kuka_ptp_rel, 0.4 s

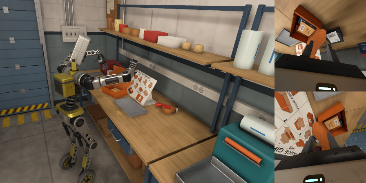R joints 105 42 -93 73 -65 76 -39, 568 -185 249, 19 44 -88, -94 35 -4, 45. L joints 109 42 -101 69 -59 73 -40, 579 202 250, 21 -45 -87, 91 42 0, 45. Torso joints 446. Base. Camera -782 -1397 890, 71 57 -41, 65 -76 7

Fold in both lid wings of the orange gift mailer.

R: PTP_REL {A1 -0.29, A2 -0.34, A3 -0.01, A4 -1.74, A5 0.34, A6 -0.50, A7 2.18}
L: PTP_REL {A1 0.02, A2 0.02, A3 0.00, A4 0.05, A5 -0.01, A6 -0.01, A7 0.03}
